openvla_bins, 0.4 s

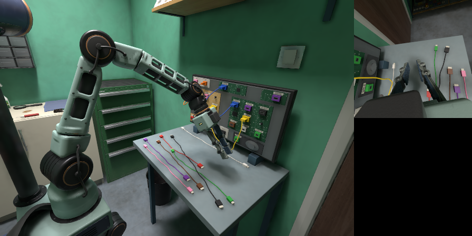R 197 137 658, 50 87 1, -65 38 -66, 26. Base. Camera 488, 2 -93 -37

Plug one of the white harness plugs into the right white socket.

158 160 152 88 122 102 47 128 128 128
